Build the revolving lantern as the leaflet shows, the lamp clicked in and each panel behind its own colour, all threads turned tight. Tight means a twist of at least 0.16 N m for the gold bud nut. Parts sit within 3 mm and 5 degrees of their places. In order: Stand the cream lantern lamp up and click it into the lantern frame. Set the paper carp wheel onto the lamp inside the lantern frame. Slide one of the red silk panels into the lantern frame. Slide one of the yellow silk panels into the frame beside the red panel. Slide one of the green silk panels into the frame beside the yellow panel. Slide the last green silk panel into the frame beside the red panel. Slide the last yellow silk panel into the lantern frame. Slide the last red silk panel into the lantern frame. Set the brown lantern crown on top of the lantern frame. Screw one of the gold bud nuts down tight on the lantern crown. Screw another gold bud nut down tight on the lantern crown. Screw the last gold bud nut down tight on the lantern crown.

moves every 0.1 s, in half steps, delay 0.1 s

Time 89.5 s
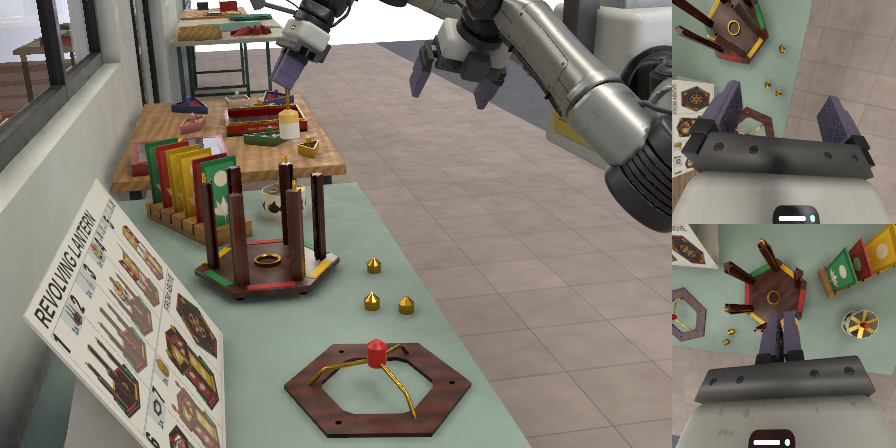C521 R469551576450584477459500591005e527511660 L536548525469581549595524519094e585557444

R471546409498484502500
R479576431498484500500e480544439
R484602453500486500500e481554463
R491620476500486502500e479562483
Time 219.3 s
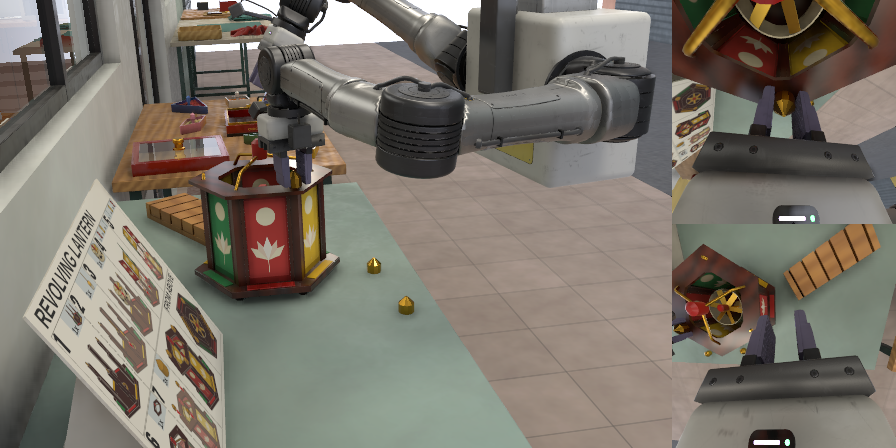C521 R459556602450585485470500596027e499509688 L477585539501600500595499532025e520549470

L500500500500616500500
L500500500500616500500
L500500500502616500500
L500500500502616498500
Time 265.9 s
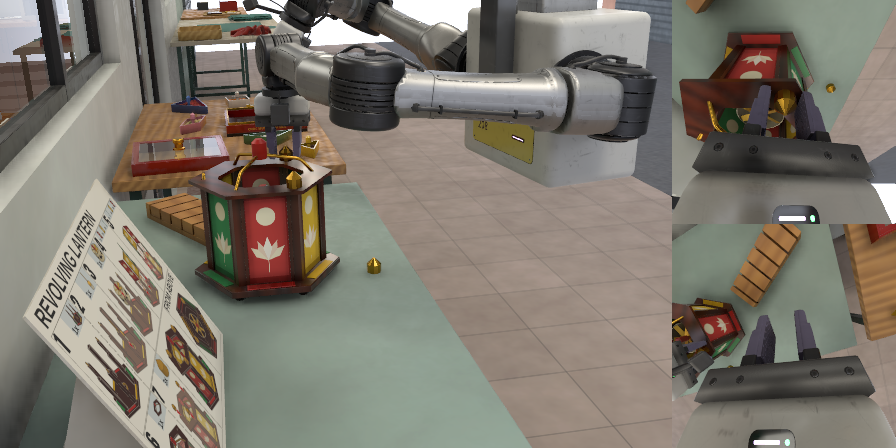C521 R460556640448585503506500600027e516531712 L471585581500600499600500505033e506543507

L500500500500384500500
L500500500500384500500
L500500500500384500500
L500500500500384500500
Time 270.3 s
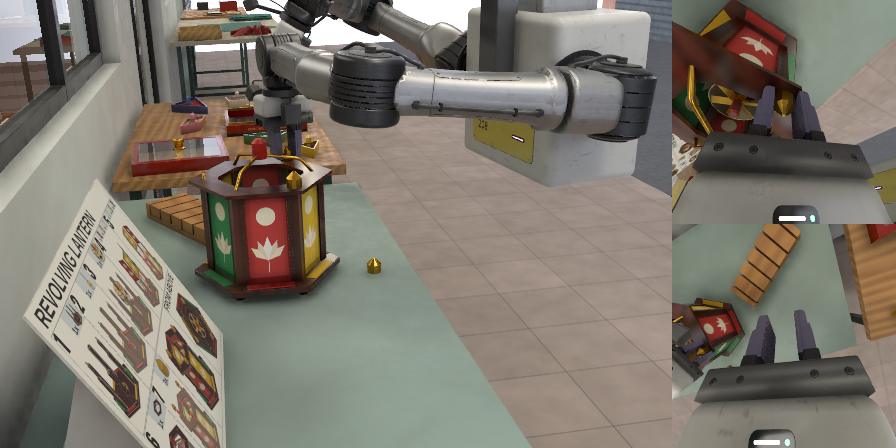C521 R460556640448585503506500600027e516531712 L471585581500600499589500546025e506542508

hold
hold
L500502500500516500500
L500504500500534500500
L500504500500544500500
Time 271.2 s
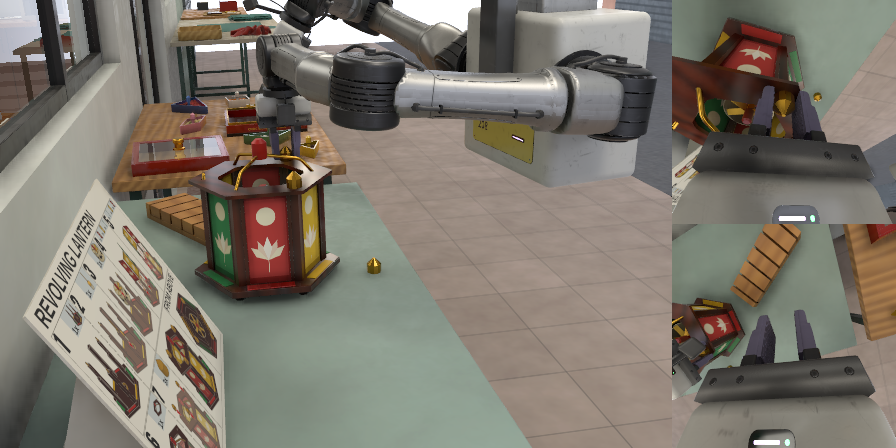C521 R460556640448585503506500600027e516531712 L471585581500600500599500516026e506543507

hold
hold
L500500500500500500518
hold
L500498500
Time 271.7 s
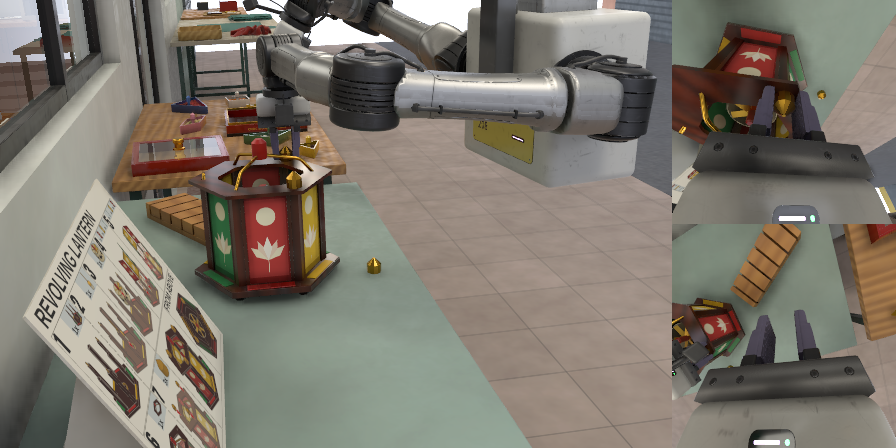C521 R460556640448585503506500600027e516531712 L471585581500600500599500511025e506543507

hold
hold
hold
hold
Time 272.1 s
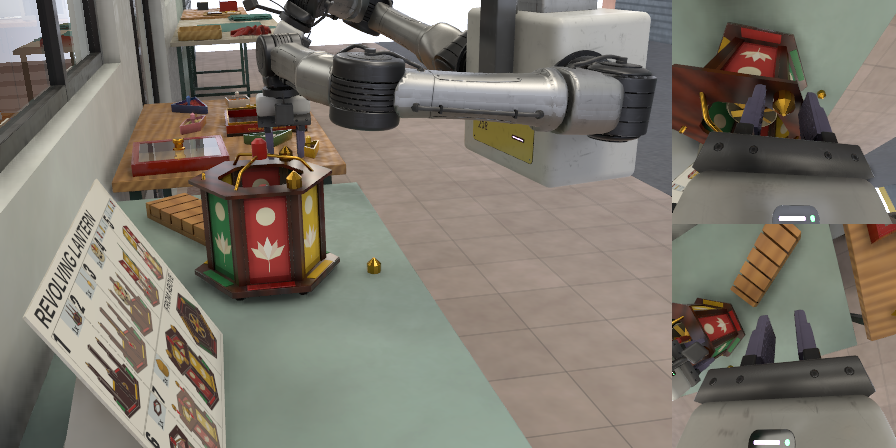C521 R460556640448585503506500600027e516531712 L471585581500600500599500511043e506543507

hold
L500480500
L500456500500502500500
L505432497500514500500
L512422492498526500500
L526428482500542500500
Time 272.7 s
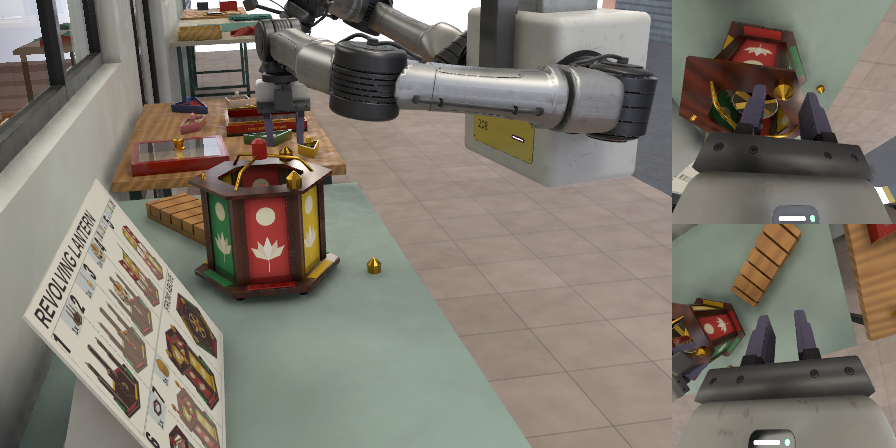C521 R460556640448585503506500600027e516531712 L471576581500600500600500507043e506538508

L544448474500558500500
L565478459500564500500
L583504449500566500500
L593526440500566498500
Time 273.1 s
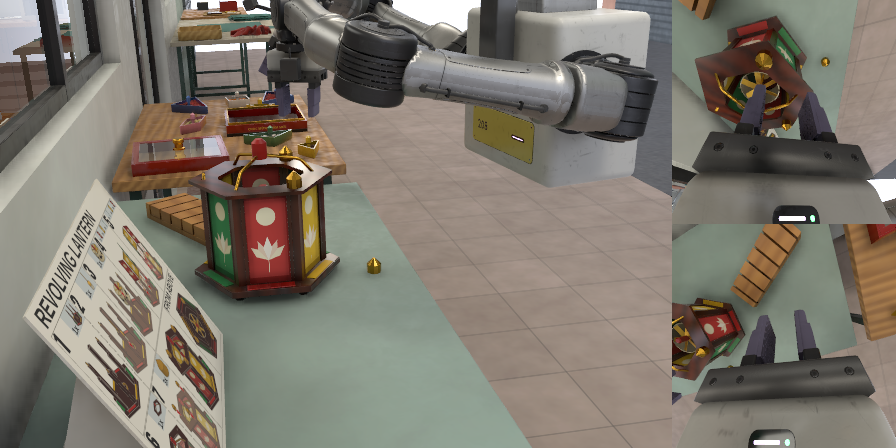C521 R460556640448585503506500600027e516531712 L481565575499600500595501468043e509533500

L593540440498566498500
L586560445498568498500
L576576453500572498500
L558594464500574498500
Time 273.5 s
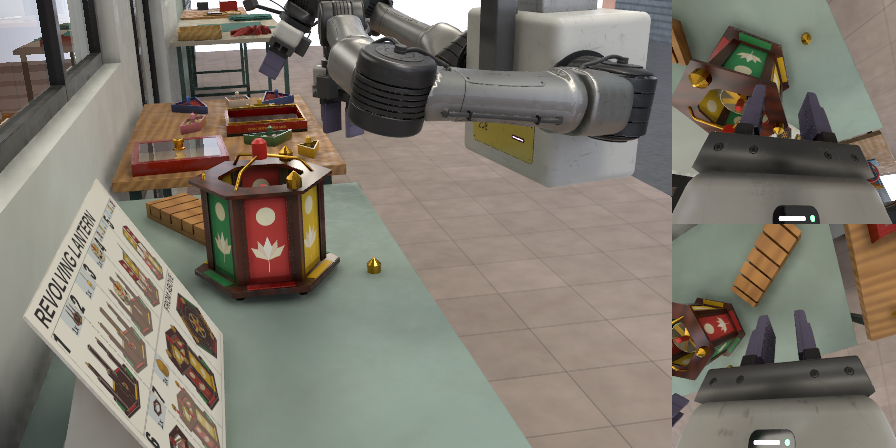C521 R460556640448585503506500600027e516531712 L500573563499600500567500426043e513540484

L541608475498574498500
L523616486498570498500
L509616496500562500500
L502604498500550500500
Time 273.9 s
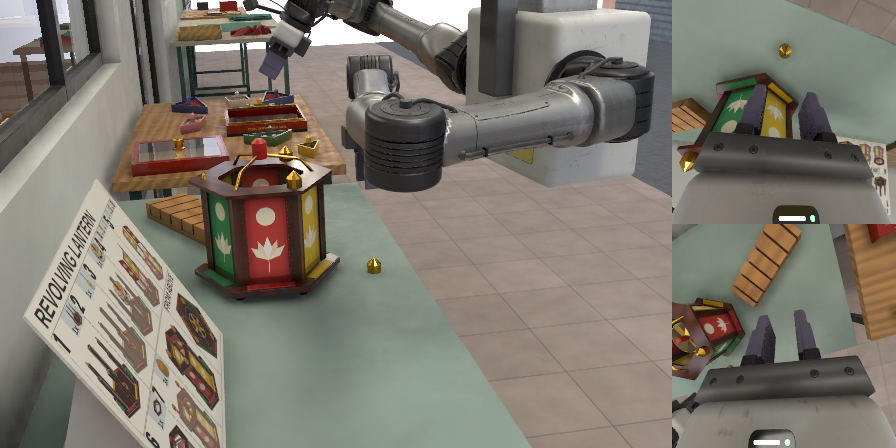C521 R460556640448585503506500600027e516531712 L509595557500600500519500402043e516557476

L502586500500536500500
L500560500500520500500
L500538500
L500518500
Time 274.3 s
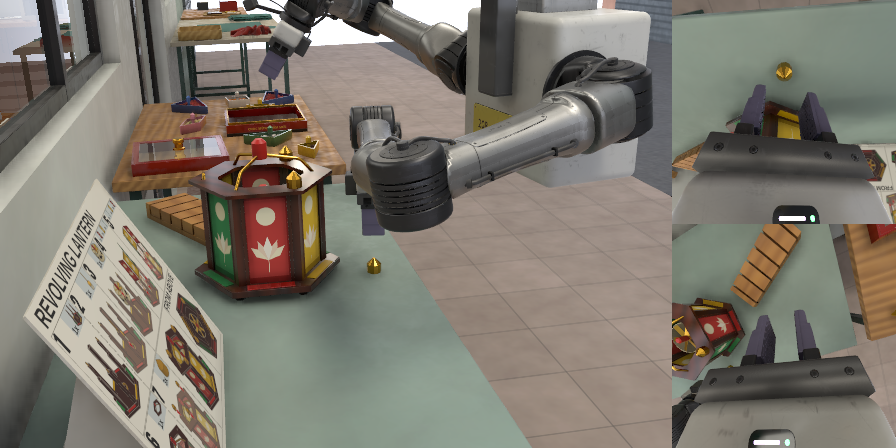C521 R460556640448585503506500600027e516531712 L510614557500600500490500400043e518568476

L500504500
hold
hold
hold
L498522500
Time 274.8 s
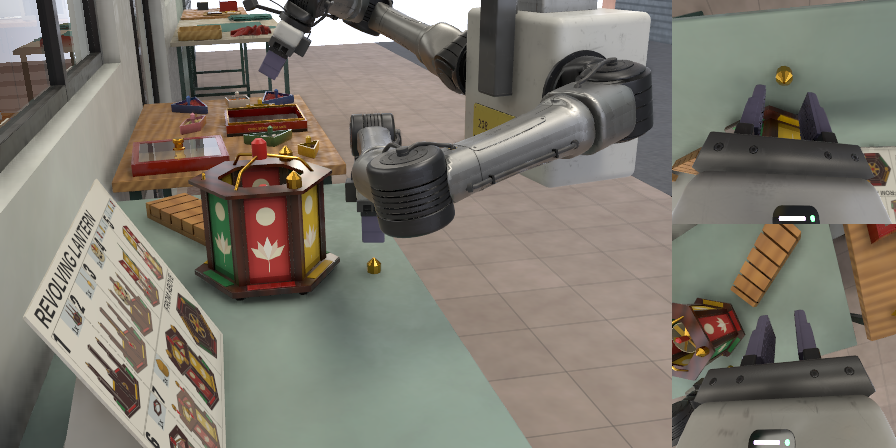C521 R460556640448585503506500600027e516531712 L510616557500600500490500400043e518570476

L498546500
L498560500
L498560500
L498550500
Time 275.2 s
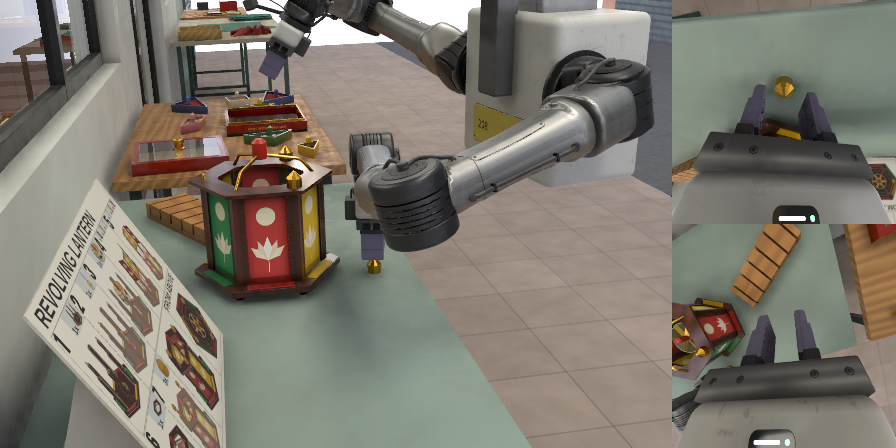C521 R460556640448585503506500600027e516531712 L509626557500600500490500400043e519574476

L500534500
L500518500
hold
hold
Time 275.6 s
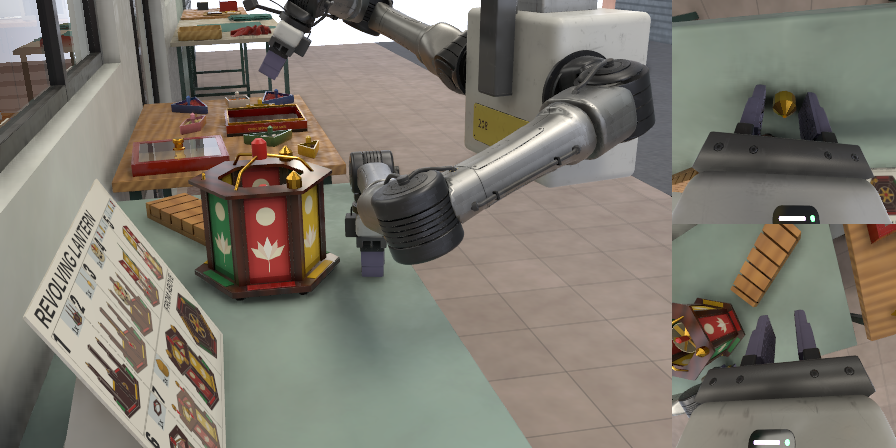C521 R460556640448585503506500600027e516531712 L509633557500600500490500400043e520579476

L500500500500500500478
hold
hold
hold
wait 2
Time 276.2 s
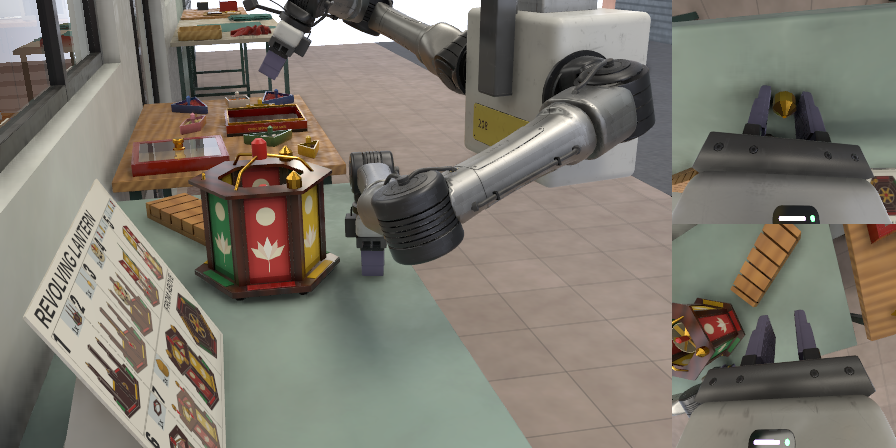C521 R460556640448585503506500600027e516531712 L509633557500600500490500400028e520579476

hold
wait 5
L500478500500498500500
L500452500500494500500
L498434500500476500500
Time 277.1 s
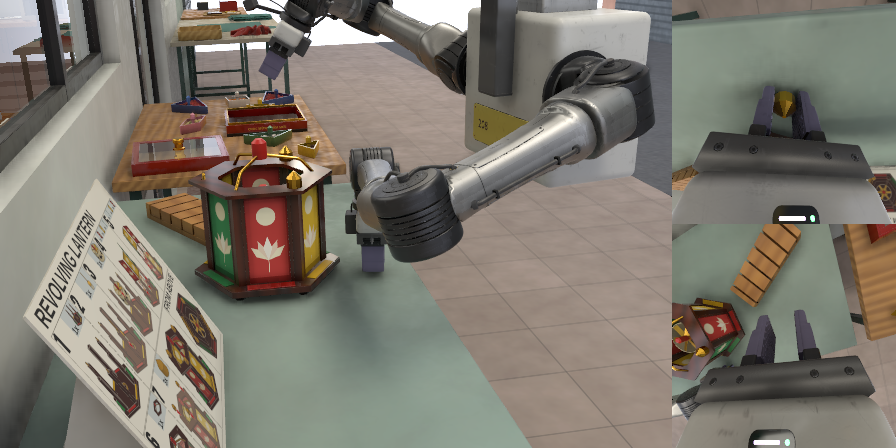C521 R460556640448585503506500600027e516531712 L509630557500600500492500400025e520578476

L498424498500456500500
L500422500500444498500
L500424500500442498500
L500426500500442500500
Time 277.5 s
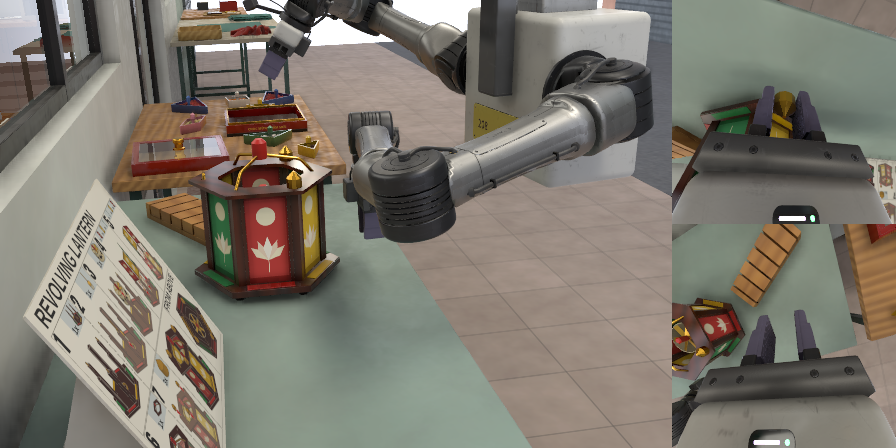C521 R460556640448585503506500600027e516531712 L509613557501600500525500403025e519571476

L498426500500440500500e492454500
L496430499500440500500
L492432500500440500500
L488434500500440500500
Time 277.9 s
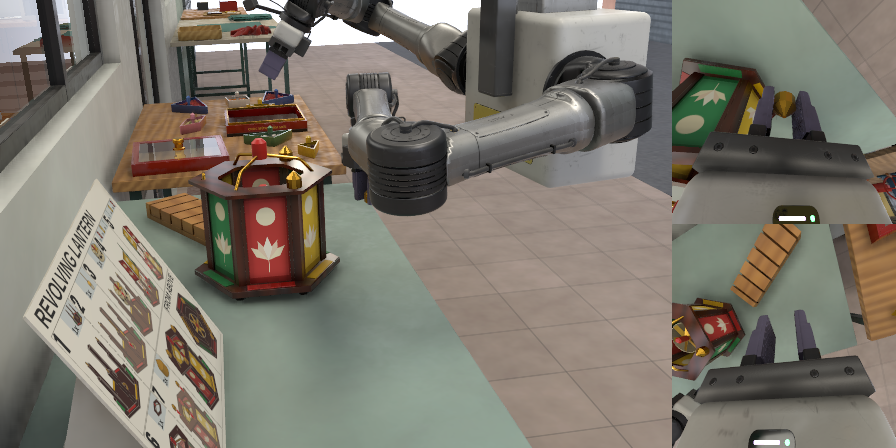C521 R460556640448585503506500600027e516531712 L509598557500600500565500424025e517562476

L484436499498442500500
L480440500500442498500e500428502
L476442499500440500500e502422500
L468444498500440500500
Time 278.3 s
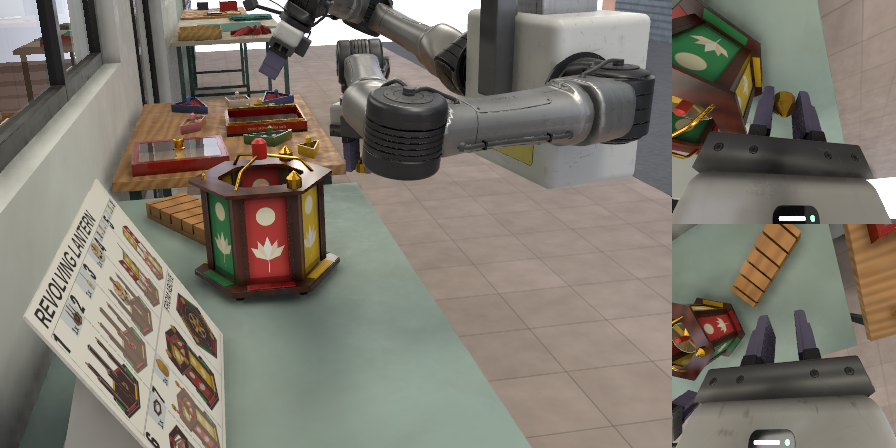C521 R460556640448585503506500600027e516531712 L505584557501600500591500459025e516551476

L464448499500440500500
L462454499500440500500
L458452498500442500500
L451456499500442500500
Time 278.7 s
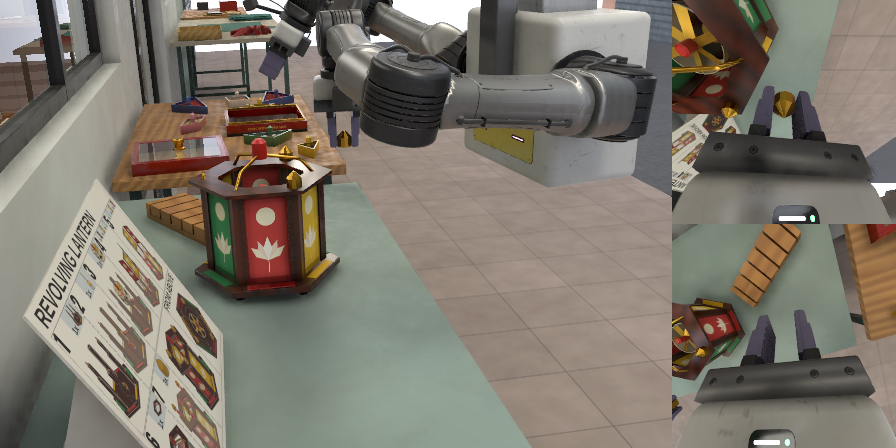C521 R460556640448585503506500600027e516531712 L497573556501600500600499504025e516540478

L447460498500442500500
L443464499500440500500
L439466499500440502500
L435468498498442502500
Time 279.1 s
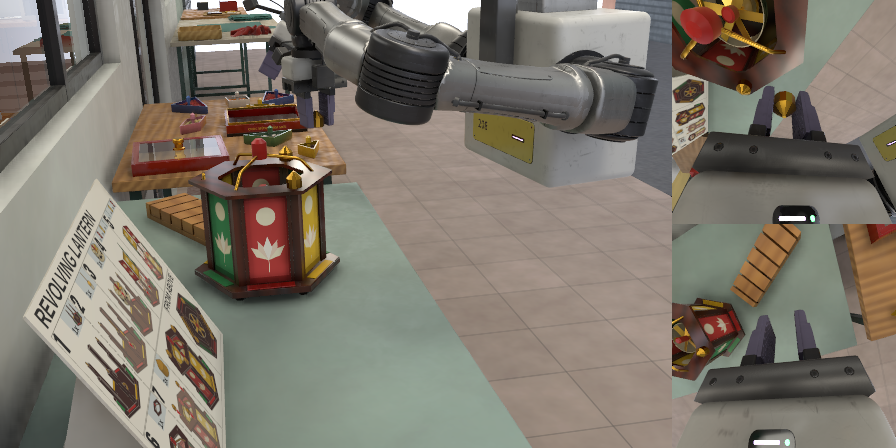C521 R460556640448585503506500600027e516531712 L485564556501600501588499547025e516534481

L431468497500442500500
L431468497500440500500
L433470497500440502500
L433472497500442502500
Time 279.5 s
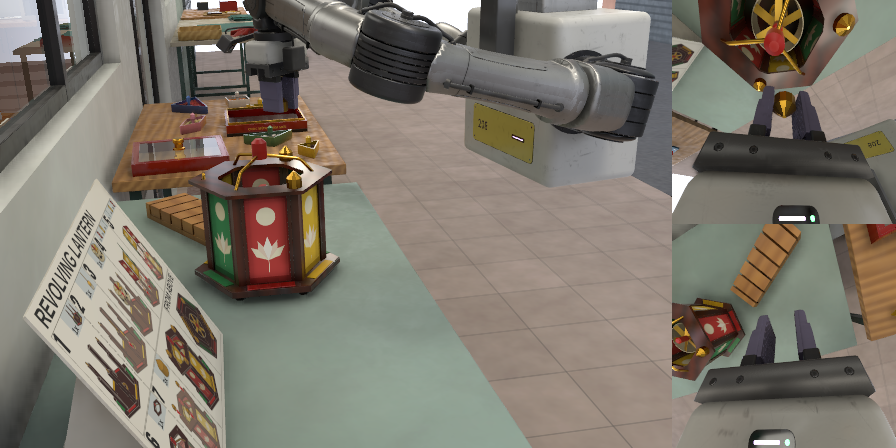C521 R460556640448585503506500600027e516531712 L470557555501600501559499581025e514529487

L435474498500442500500
L439478499498442500500
L441484499498442502500
L445492500500440502500
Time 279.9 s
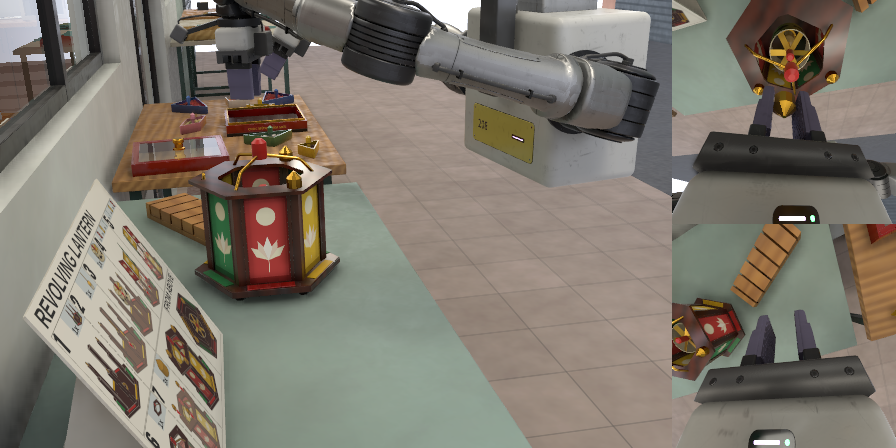C521 R460556640448585503506500600027e516531712 L456552555501600500518499598025e512524497

L451498499500440500500
L455506500500442500500
L459512500500442502500
L465520500498442502500
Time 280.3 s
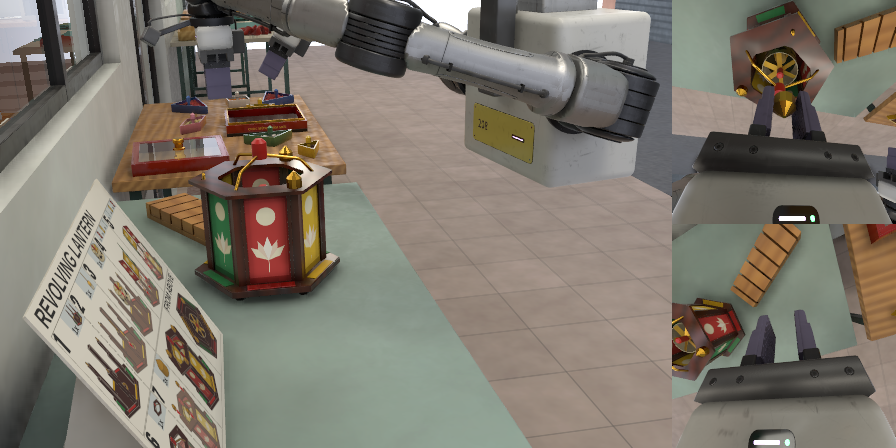C521 R460556640448585503506500600027e516531712 L446552555501600501474499596025e510524506

L470528498498440500500
L474534499500440500500
L480540500500442500500
L484548499500442500500
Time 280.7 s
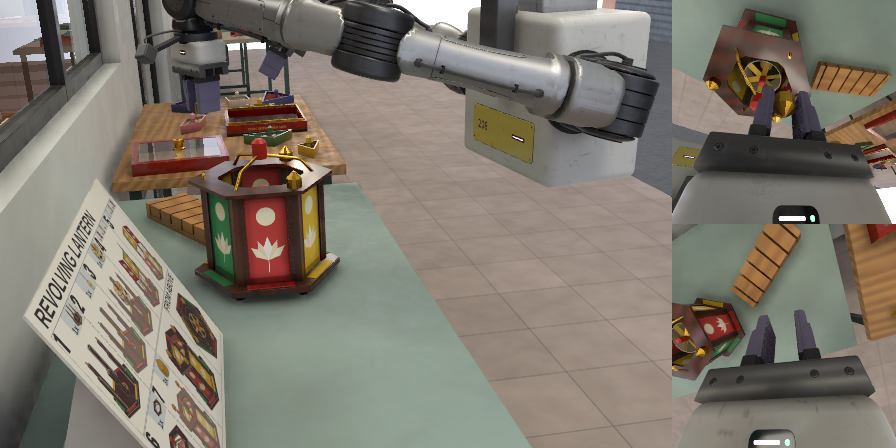C521 R460556640448585503506500600027e516531712 L440558554501600500434500575025e508526513

L488556500500442500500
L494562501500448500500
L498564502500458500500
L498554500500474500500
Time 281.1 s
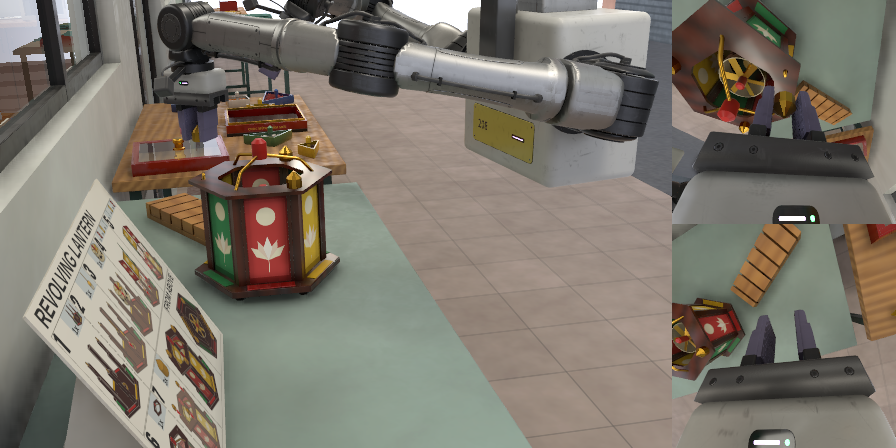C521 R460556640448585503506500600027e516531712 L437571554500600500410500543025e507532513

L500536500
L500518498500498500500
hold
L500500500
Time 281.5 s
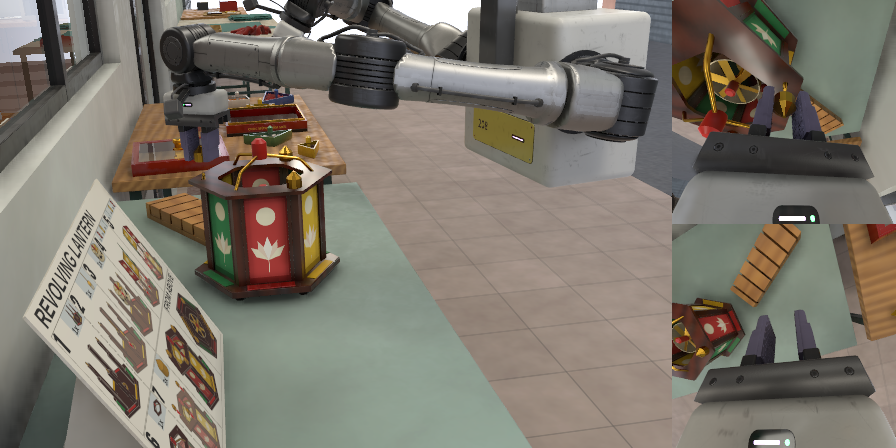C521 R460556640448585503506500600027e516531712 L437578554501600500406500535025e506537511

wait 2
L500500502
L498502502
L498506502
L500508502498500502500
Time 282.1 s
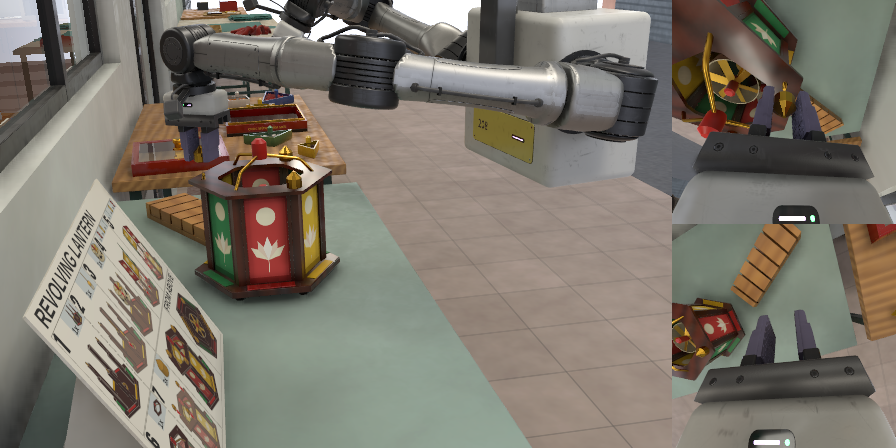C521 R460556640448585503506500600027e516531712 L437578555501600501406500535025e506537511

L500510502
L500510500500500500500
L500512500
L500510500
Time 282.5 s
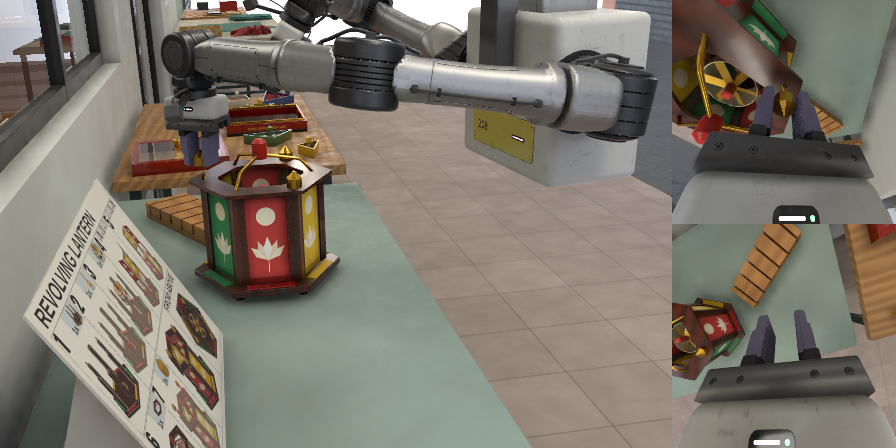C521 R460556640448585503506500600027e516531712 L437580555500600500406500535025e506538511

L500510500
L500510500
L500512500
L500510500
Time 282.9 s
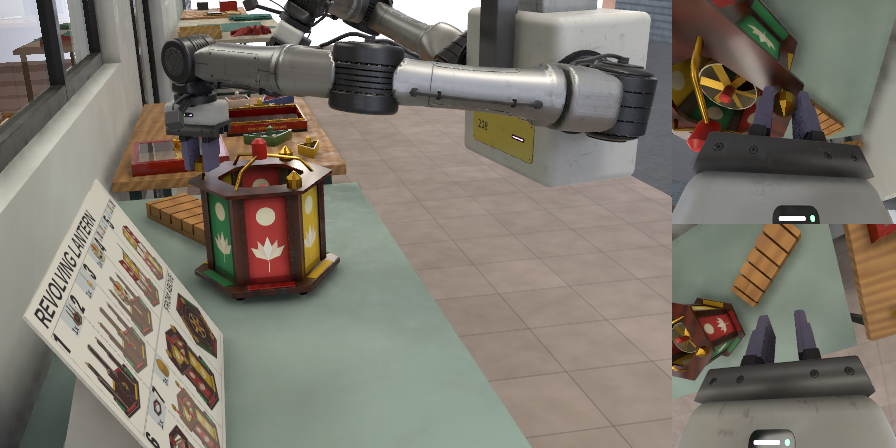C521 R460556640448585503506500600027e516531712 L437582555500600500406500535025e506539511

L500510498
L500510498
L500512498
L498512498
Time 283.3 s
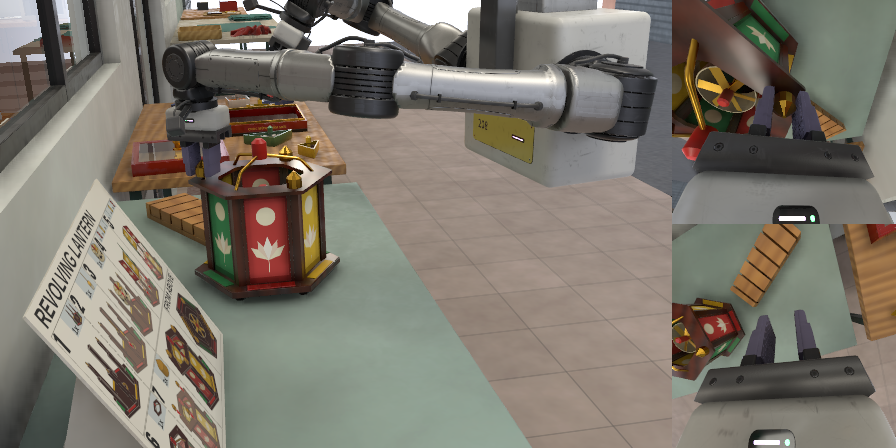C521 R460556640448585503506500600027e516531712 L437584555500600500407500535026e506540510

L500510500
L500500500
hold
hold
hold
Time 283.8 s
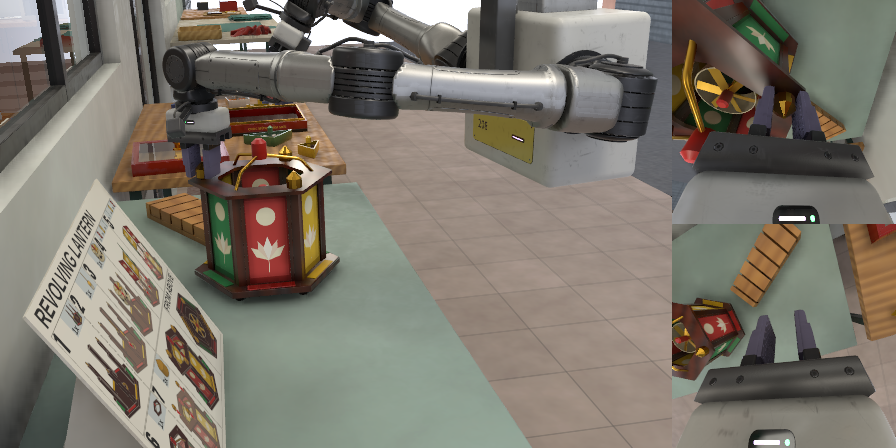C521 R460556640448585503506500600027e516531712 L437585555500600500406500535025e506540510

hold
hold
L500500500500548500500
L500500498500596500500
L500500498500612500500
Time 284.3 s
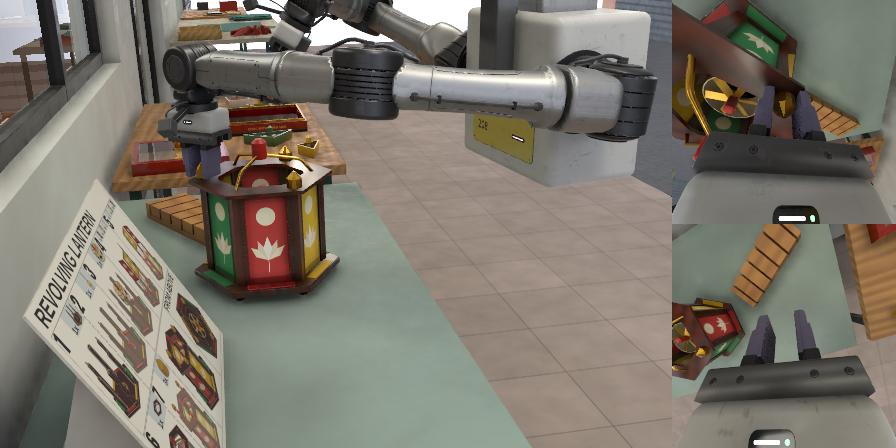C521 R460556640448585503506500600027e516531712 L437585555500600500418500557025e506541510

L498500498500614500500
L498500500500614500500
L498500500500614500500
L498500500500614500500
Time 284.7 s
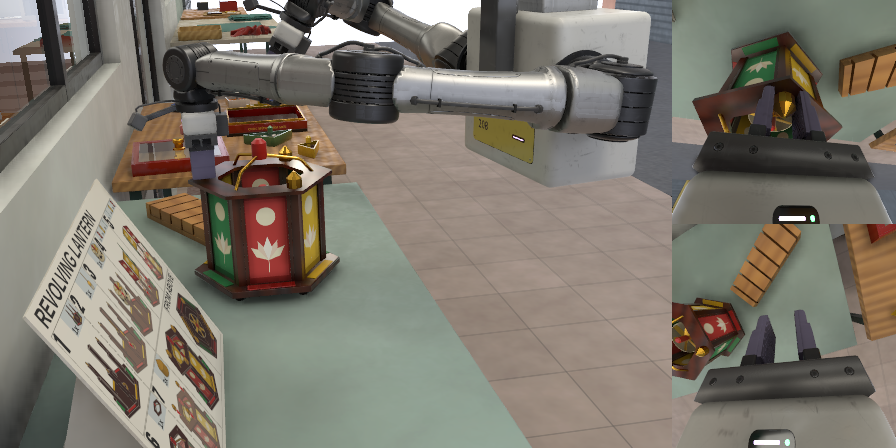C521 R460556640448585503506500600027e516531712 L437585555500600500489500599025e506542510

L498500500500614500500
L498500500500614500500
L498500500500614500500
L498500500500616500500
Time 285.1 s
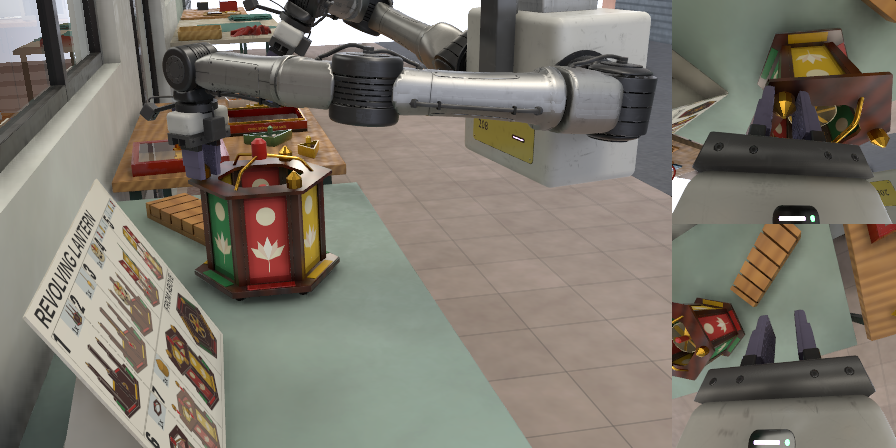C521 R460556640448585503506500600027e516531712 L437585555500600500568500574025e506542510

L498500500500614500500
L498500500500614500500
L498500500500614500500
L498500502500616500500
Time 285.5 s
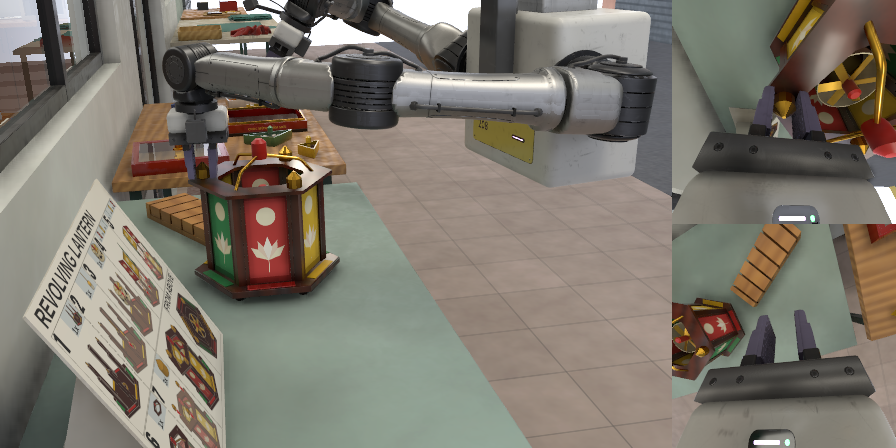C521 R460556640448585503506500600027e516531712 L437585555500600500600500497025e505543510

L498500502500616500500
L498500502500614500500
L500500502500614500500
L500500500500614500500
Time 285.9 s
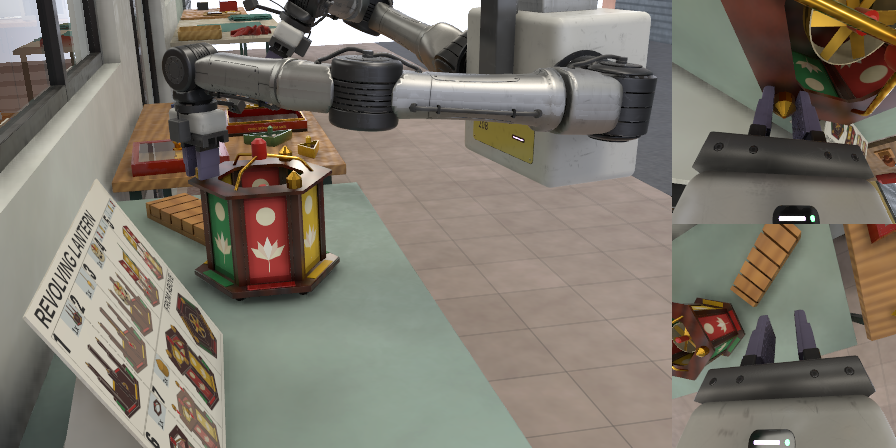C521 R460556640448585503506500600027e516531712 L437585555500600500563500422025e505544510

L500500500500614500500
L500500500500616500500
L500500500500608500510
L500500500500576500508
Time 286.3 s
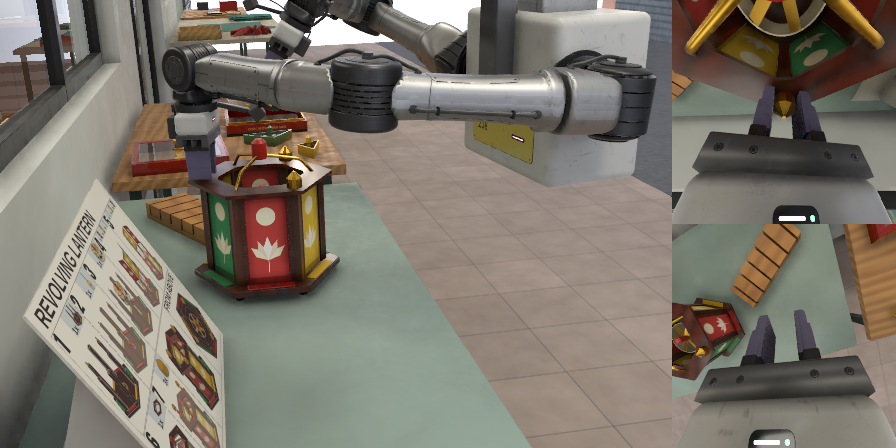C521 R460556640448585503506500600027e516531712 L437585555500600500482500402025e505544510

L500500500500542500500
L500500500500518500500
hold
hold
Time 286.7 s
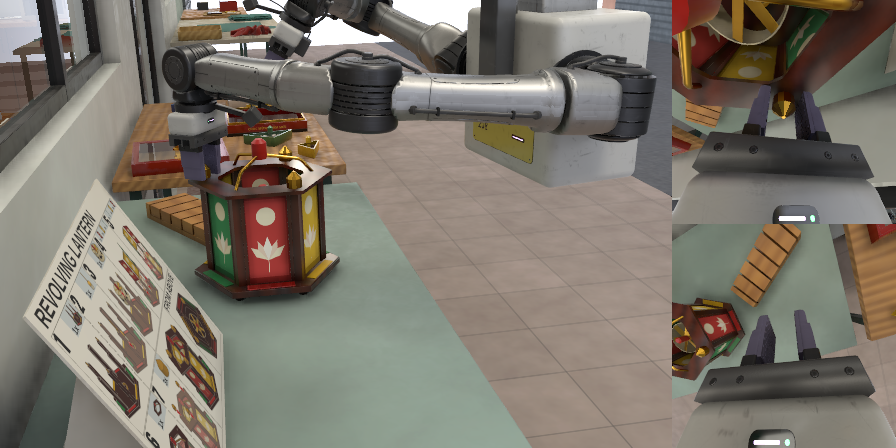C521 R460556640448585503506500600027e516531712 L437585555500600500455500411033e505544510

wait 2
L500500500500450500500
L500500500500402500500
L500500500500386500500
L500500500500384500500
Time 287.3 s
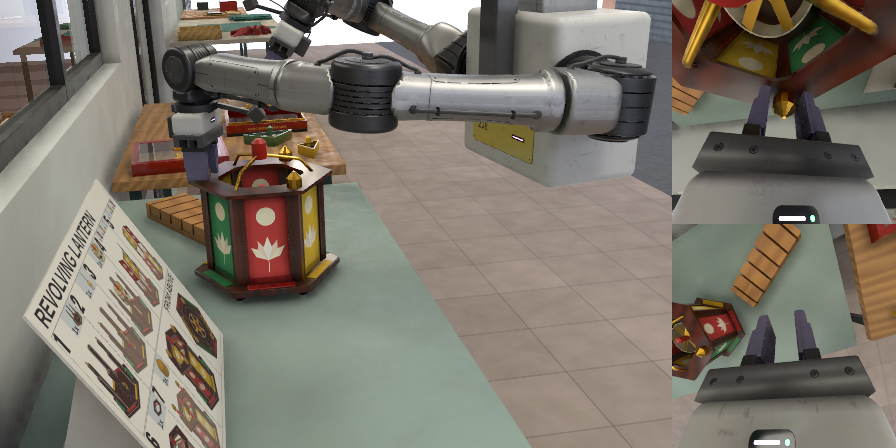C521 R460556640448585503506500600027e516531712 L437585555500600500489500401033e505544510

L500500500500384500500
L500500500500384500500
L500500498500384500500
L500500498500384500500
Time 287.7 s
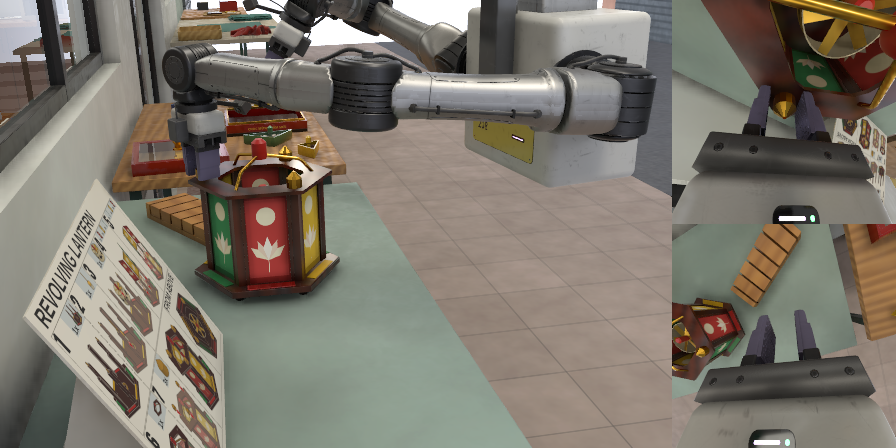C521 R460556640448585503506500600027e516531712 L437585555500600500569500428033e505544510

L500500500500384500500
L500500500500384500500
L500500500500384500500
L500500500500384500500
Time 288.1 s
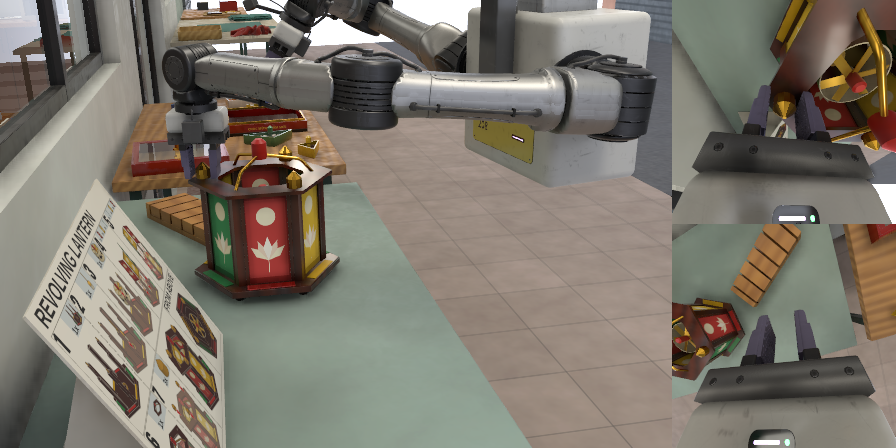C521 R460556640448585503506500600027e516531712 L437585555500600500600500506033e505543510

L500500500500384500500
L500498500500384500500
L500498500500384502500
L500500500500384502500
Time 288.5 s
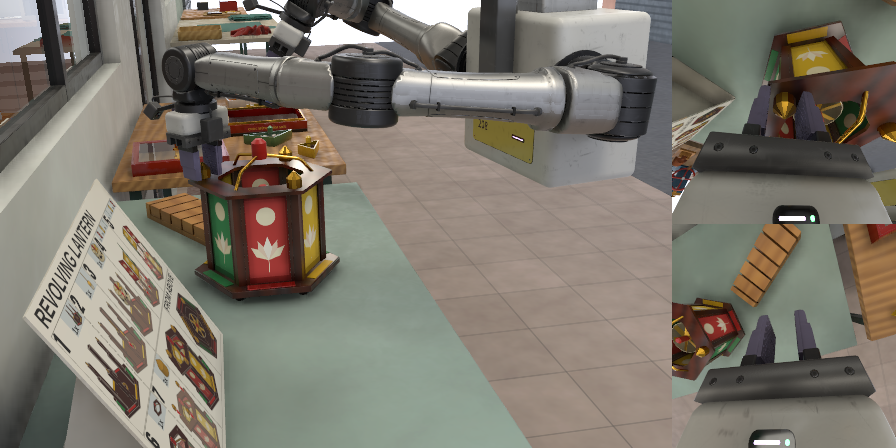C521 R460556640448585503506500600027e516531712 L437585555500600500559500580033e505543510

L502500500500384500500
L502500500500384500500
L500500500500384500500
L500500500500384500500
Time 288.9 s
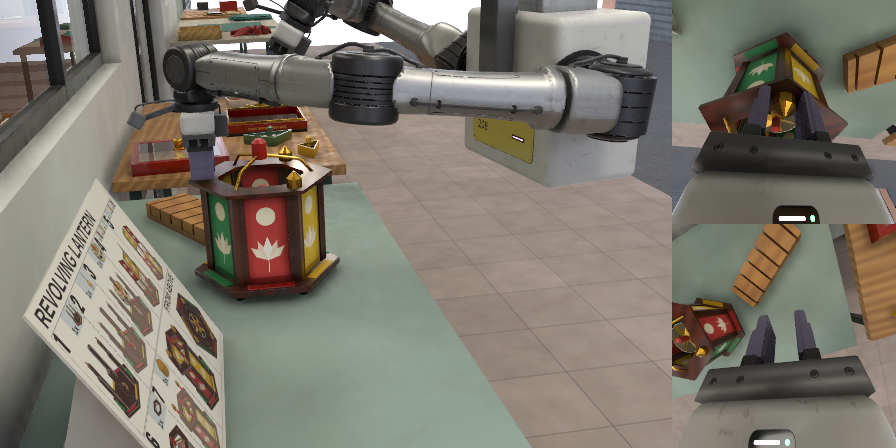C521 R460556640448585503506500600027e516531712 L437585555500600500477500597033e506542510

L500500502500384500500
L500500502500384500500
L500500500500384500500
L500500500500384500500
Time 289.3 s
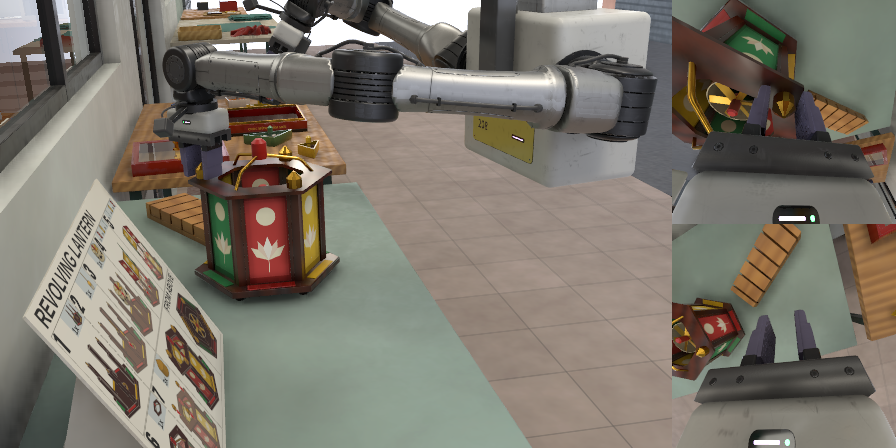C521 R460556640448585503506500600027e516531712 L437585555500600500411500545033e506541511

L500500500502382500500
L500500500502390500487
L498500500500422500500
L500500500500458500500
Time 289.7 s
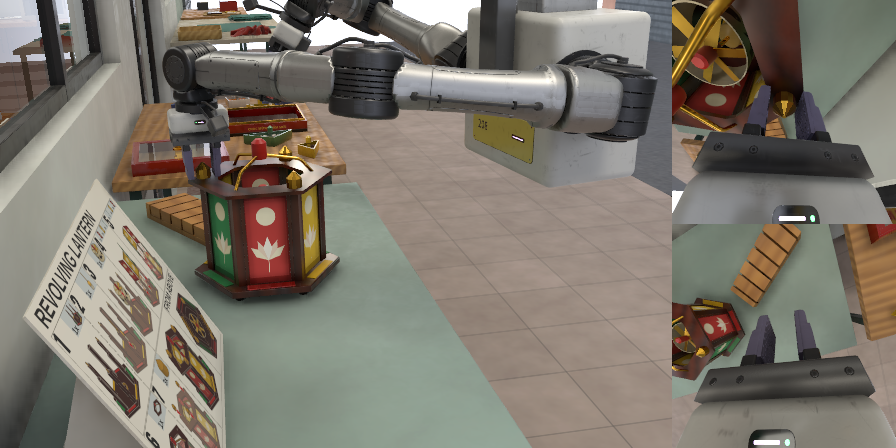C521 R460556640448585503506500600027e516531712 L437585555500600500408500462033e506540510

L500500500500484500500
hold
hold
hold
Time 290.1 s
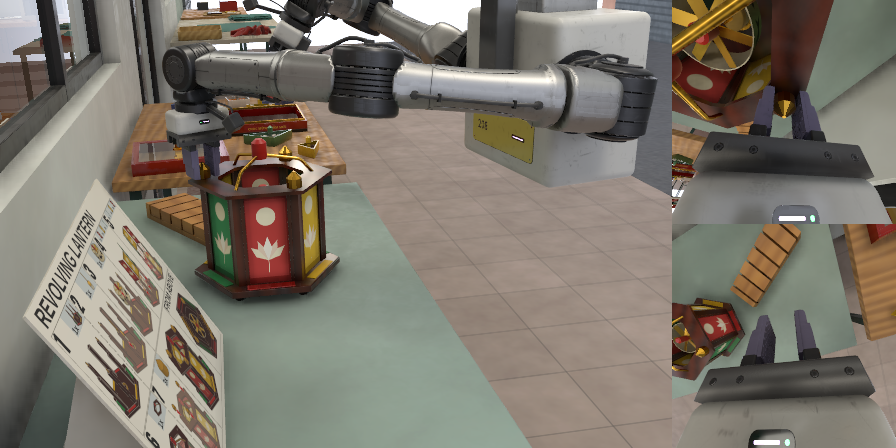C521 R460556640448585503506500600027e516531712 L437585555500600500417500445025e506540510

hold
L500500500500548500500
L500500500500596500500
L500500498500614500500
L500500498500616500500
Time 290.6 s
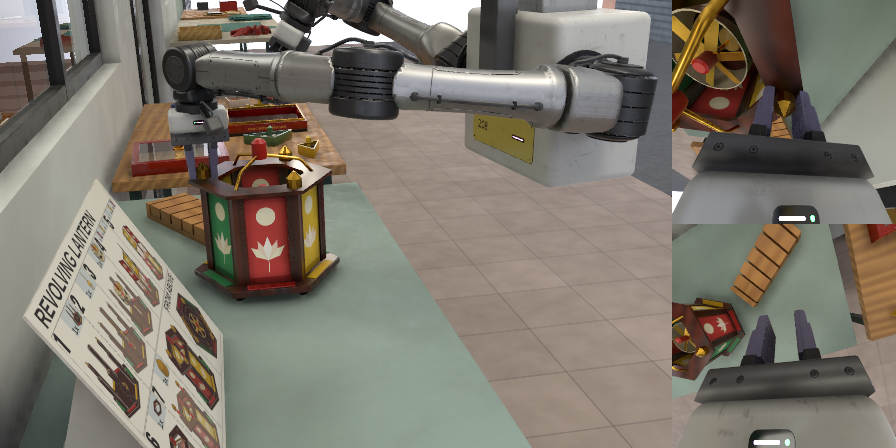C521 R460556640448585503506500600027e516531712 L437585555500600500401500487025e506541510

L500500498498616500500
L500500498500616500500
L500500498500616500500
L498500498500616500500
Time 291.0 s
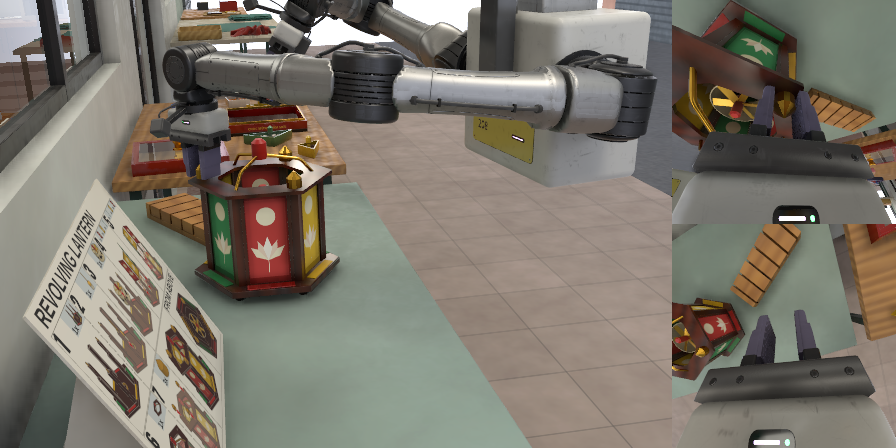C521 R460556640448585503506500600027e516531712 L437585555500600500427500568025e506542510

L498500498500616502500
L498500498500616502500
L498500500500616500500
L498500500500616500500
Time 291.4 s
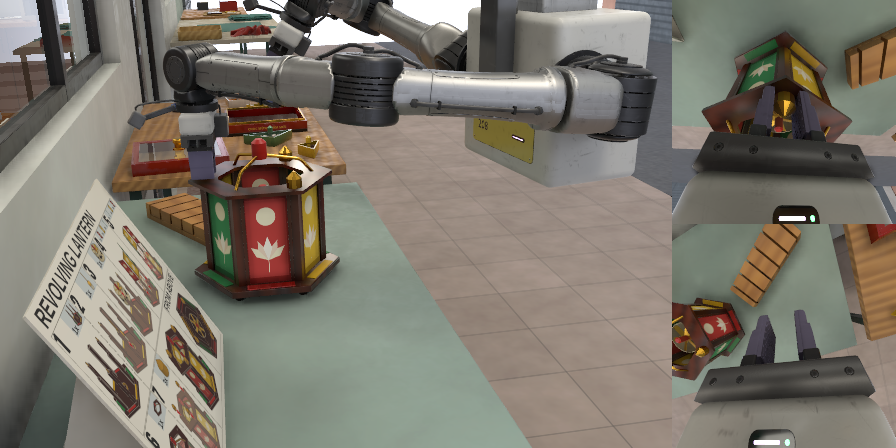C521 R460556640448585503506500600027e516531712 L437585555500600500505500600025e506542510

L498500500500616502500
L498500500500616502500
L498500500500616500500
L498500500500616500500
